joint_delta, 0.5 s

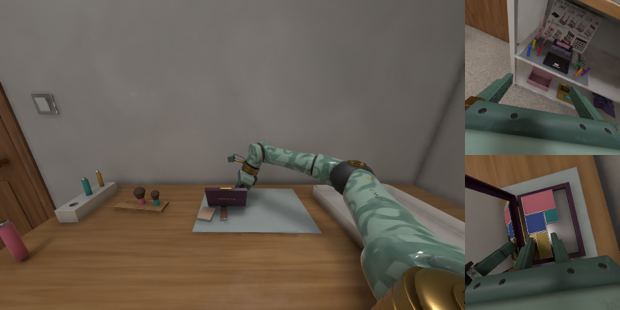R joints 117 73 -97 77 -95 84 -66, 617 -480 835, 32 30 -90, 68 -73 0, 33. L joints -43 49 30 124 123 -31 117, 393 357 682, 71 -52 -48, -56 -83 7, 110. Torso joints 132. Base. Head -46 19. Camera 234 -67 1203, 66 -68 -32, -72 -69 0

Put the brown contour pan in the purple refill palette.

R517500504500489525498500 B500500500
